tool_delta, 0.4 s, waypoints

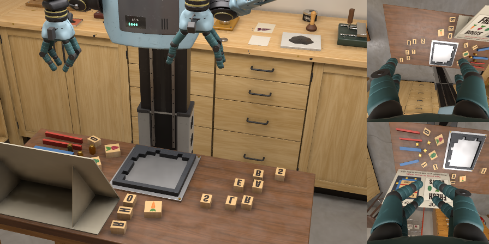R -343 586 1294, -2 100 0, 98 2 -19, 17, tips 19 -17 131, 19 17 131, -19 17 131, -19 -17 131. L 34 517 1178, 0 100 0, -98 0 19, 112, tips 19 66 131, 19 -66 131, -19 -66 131, -19 66 131. Base. Camera 991, 0 51 86, 100 0 0

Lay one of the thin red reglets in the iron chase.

R482405550514493493499t500500499i500500500m500500500r500500500 L500500500500500500500 B500500500
